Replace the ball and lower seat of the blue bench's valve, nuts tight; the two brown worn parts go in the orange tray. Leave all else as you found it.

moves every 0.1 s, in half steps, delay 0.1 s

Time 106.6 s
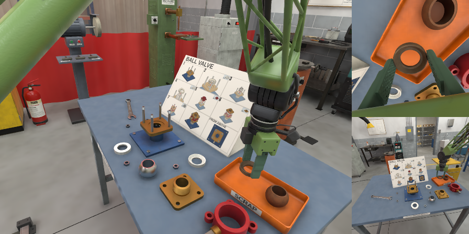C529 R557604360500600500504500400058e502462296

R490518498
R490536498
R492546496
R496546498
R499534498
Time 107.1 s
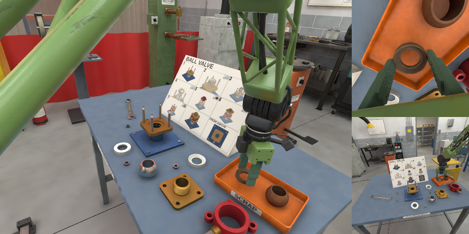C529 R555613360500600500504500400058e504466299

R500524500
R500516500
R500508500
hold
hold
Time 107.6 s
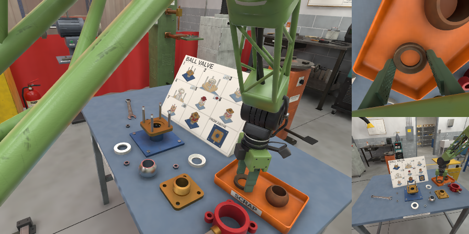C529 R555617360500600500504500400058e505468300

R500502500500500500510
R500502500500500500508
hold
hold
R500490500
R500478500
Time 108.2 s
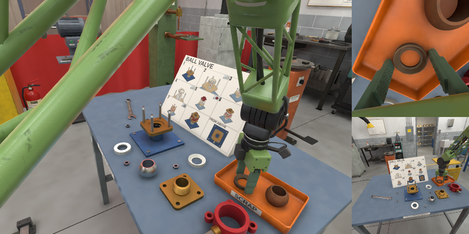C529 R555617360500600500504500400067e504468300

R498464501
R498454501
R486454512500494500500
R468462527500484500500
R447478542500474500500
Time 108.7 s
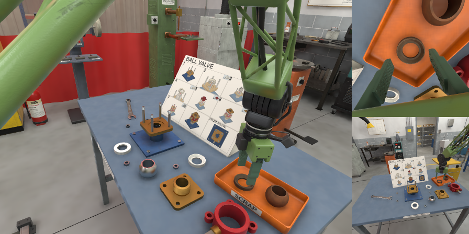C529 R553607361500600500507500400067e499462298

R433488554500468500500
R425496560500464500500
R422504563500462500500
R425506560500464500500
R431508555501468502500
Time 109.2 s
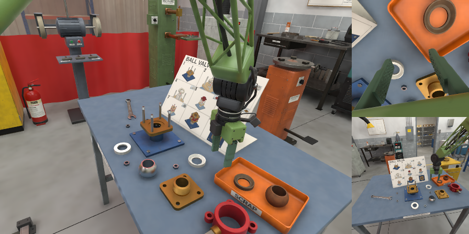C529 R534605375501600500537500407067e487462306

R445510543501474502500
R463512528500482500500
R482510515
hold
hold
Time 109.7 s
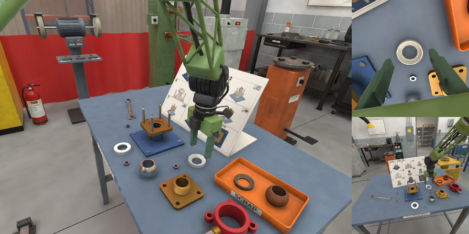C529 R523607384500600500553500415067e482464311

R502500499500498500500
hold
hold
R496514498
R490528498
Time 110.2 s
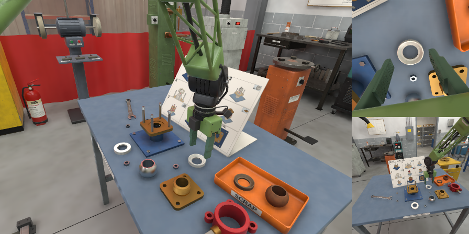C529 R523607384500600500553500415067e482464312

R490540498
R496540498
R500534500
R500524500
R500512500
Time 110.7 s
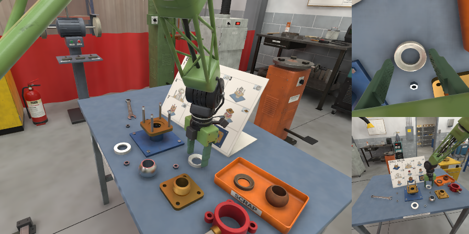C529 R522617383500600500553500415067e483469315

hold
hold
R500498500500500500488
hold
hold
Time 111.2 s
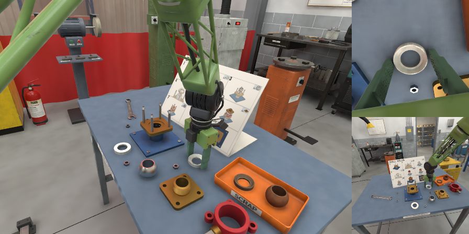C529 R522618383500600500553500415060e484469315

hold
hold
hold
R500482500
R498460501
R494428505
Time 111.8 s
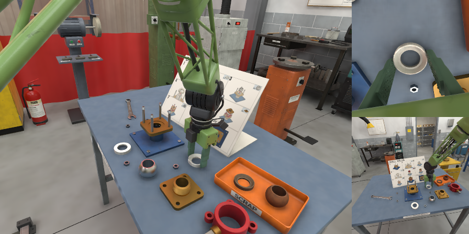C529 R522615383500600500553500415058e483467314

R488410510
R479398518
R468402527
R457408536
R449414542
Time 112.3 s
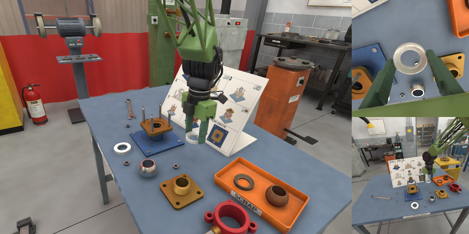C529 R517594387500600500553500415058e476457308

R443426550
R437438555
R431450558
R429462559
R431476561
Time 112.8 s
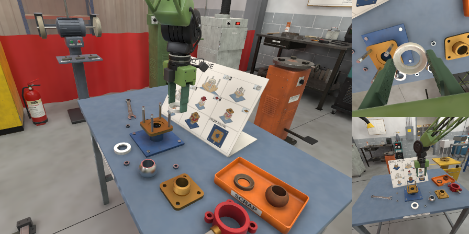C529 R499574402501600500553499415058e461452310

R437486555
R451500541
R466518528
R481552518
R489582512
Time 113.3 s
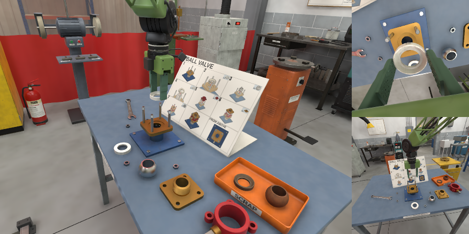C529 R486574413501600500553499415058e455457317

R495594504
R497584500
R500564500
R500548500
R502532499
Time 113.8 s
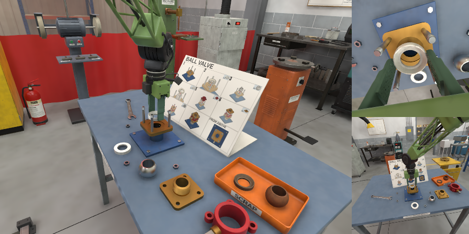C529 R485595414500600499553499415058e457466324

R500520500
R500508500
hold
hold
hold
R500504500
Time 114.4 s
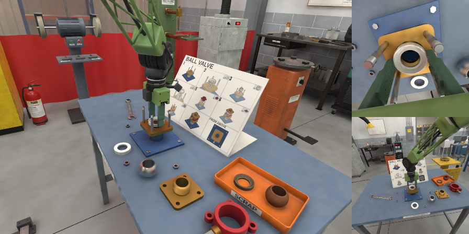C529 R485599414500600500553500415058e457467325

R500508500
R500510500
R500508500
R500508500
R500508500
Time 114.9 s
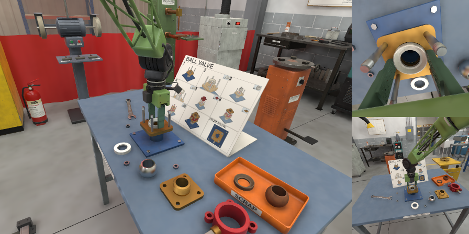C529 R485601414500600500553500415058e457468325

hold
hold
R500502500500500500510
R500502500500500500509
hold
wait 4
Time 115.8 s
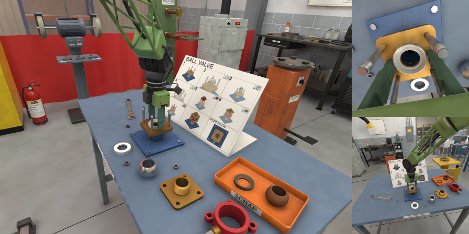C529 R485601414500600500553500415067e457468326

hold
R500498500
R500484500
R500466500
R500436500
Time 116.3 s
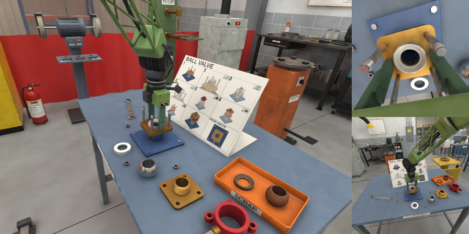C529 R485598414500600500553500415067e457466324

R500416500
R500412497501502502500
R499426493500504500505
R499444474500510500500
R497460456500520500500
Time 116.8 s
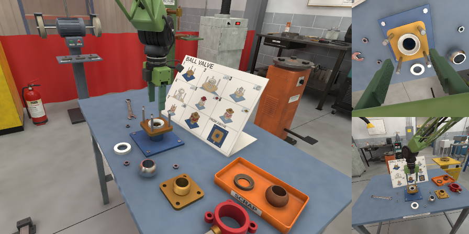C529 R484578411500600500550500413072e455456316

R498478432500530500500
R495496416498538501500
R494506406498540501500
R497516406500540500500
R497526409500540500500
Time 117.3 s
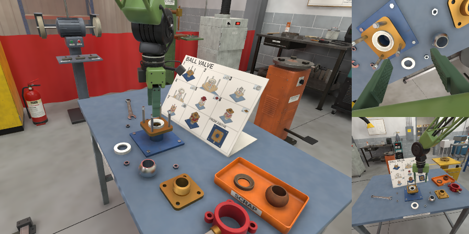C529 R484577389500600500519500402072e454444302

R495538416500538500500
R495552426498532501500
R497560434497528500500
R500570450497522500500
R498572463500516500500
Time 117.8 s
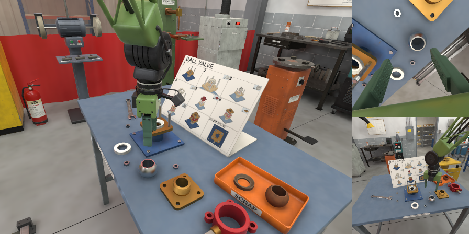C529 R484591370500600500490500400072e456442299

R499560480500510500500
R498536491
R499518498
hold
hold
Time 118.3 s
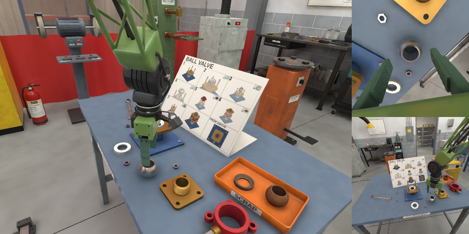C529 R483601368500600500486500401072e458445302

hold
R496512501
R491526502
R493544504
R496556501
R500556500
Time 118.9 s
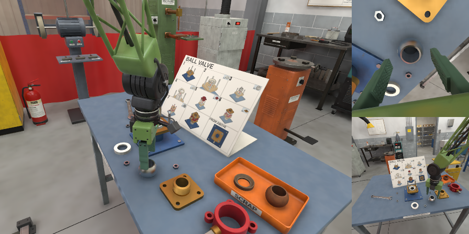C529 R482607368500600500486500401072e459450308

R500542500
R500526500
R500518500
R500510500
hold
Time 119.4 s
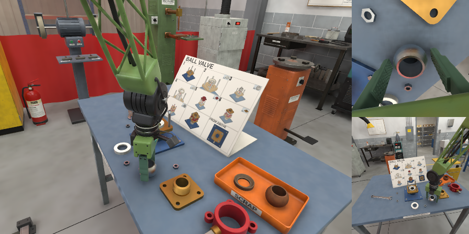C529 R482616368500600500486500401072e461454312

R500500500
R500498500500500500475
hold
hold
hold
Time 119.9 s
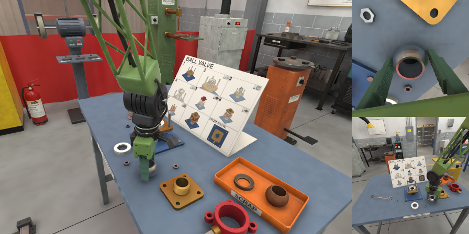C529 R482616368500600500486500401058e461454312

hold
hold
hold
hold
R500482500
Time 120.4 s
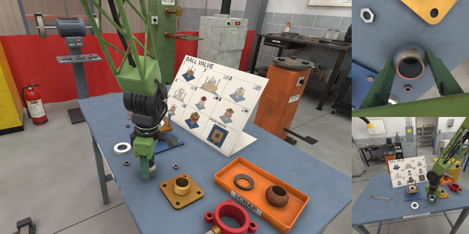C529 R482616368500600500486500401057e461454312

R501460502
R501430507500496500500
R500410513500494500500
R500404521500490500500
R503406531500486500500
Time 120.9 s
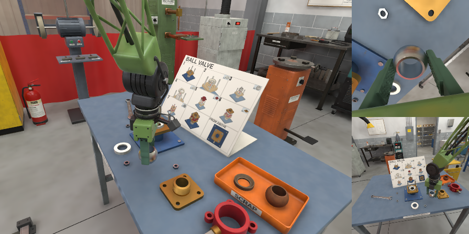C529 R482598371500600500491500400057e457445303

R505414543500482500500
R505418550500478500500
R506426560500474500500
R505434569500470500500
R506446576500466500500
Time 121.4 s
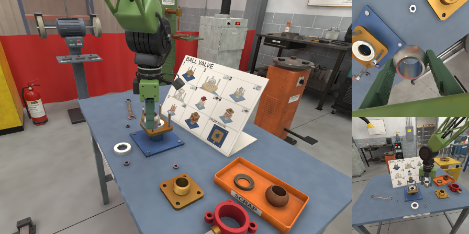C529 R483578385500600499512499401057e454442300

R505456581500464500500
R506468586501464502500
R506482586501464502500
R507498577502466499500
R507516567502470499500
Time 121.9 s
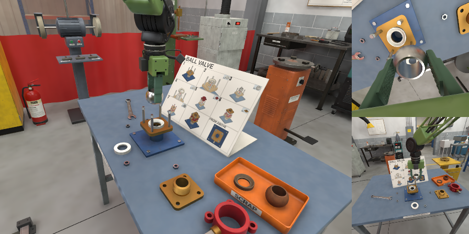C529 R484571407500600499544500410057e454451311

R503538544502480499500
R502560524500490500500
R499572508
R500574503
R499562498
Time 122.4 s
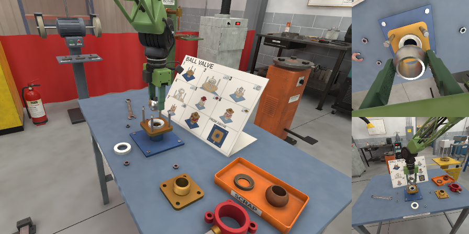C529 R485587414500600499553499415057e456462321

R500546500
R500530497
R500518500
R500506500
hold
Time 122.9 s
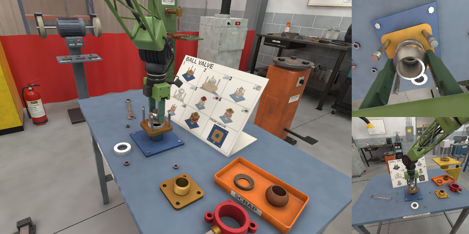C529 R485595414500600499553500415057e457465323

hold
hold
R499498498
R499502498
R500506500
R500508500
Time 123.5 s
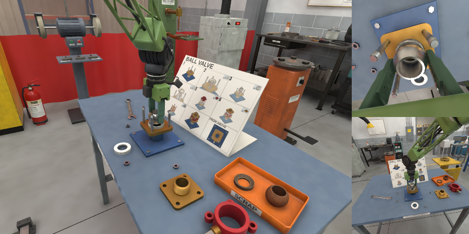C529 R485596414500600499553500415057e457466324

R500506500
R500504500
R500506500
R502506499
R500504497
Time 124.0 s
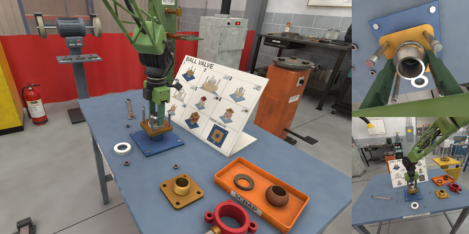C529 R485598414500600500553500415057e457467324

R499502498
hold
hold
hold
R500502500500500500515
hold
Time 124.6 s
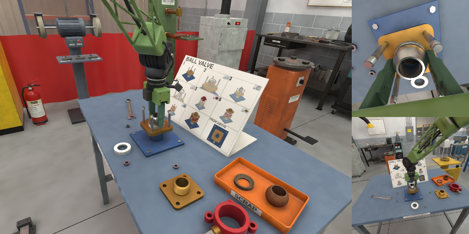C529 R485598414500600500553500415060e457467325

hold
hold
R500490500
R500472500
R500442500
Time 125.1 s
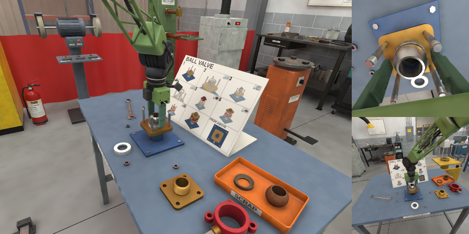C529 R485596413500600500553500415072e457466324

R500414500
R495402497500500500497
R481412490
R463434481
R446458470
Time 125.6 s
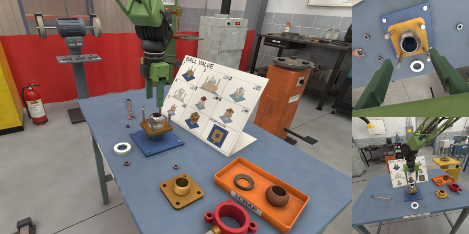C529 R482576412500600500553500415069e454457316

R435486463
R431510461
R432538463
R436558464
R443576469
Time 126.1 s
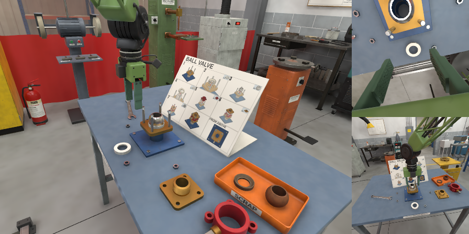C529 R463579401500600500553500415069e443448310

R455588475
R469594482
R481596490
R491582495
R497560497
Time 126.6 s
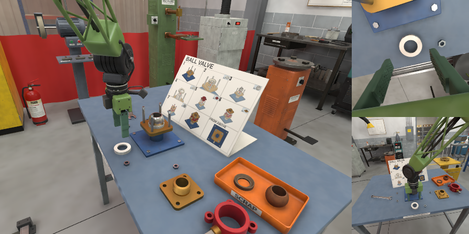C529 R456603397500600499553499415069e441456319

R499532498
R500512500
hold
hold
R500516500
